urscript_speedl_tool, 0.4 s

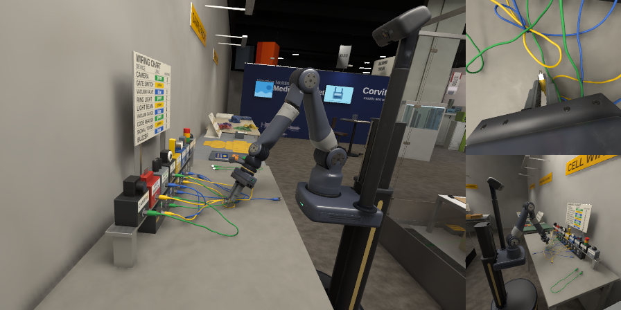R 34 421 887, -43 87 -25, -52 -1 85, 12. Base. Camera 474, 2 26 97, 100 -9 0

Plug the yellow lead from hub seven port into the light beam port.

speedl(in_tool([-0.035, 0.000, -0.101, -0.16, -0.02, 0.32]), a=5)
rq_move(254)
set_base([0.000, 0.000, 0.000])
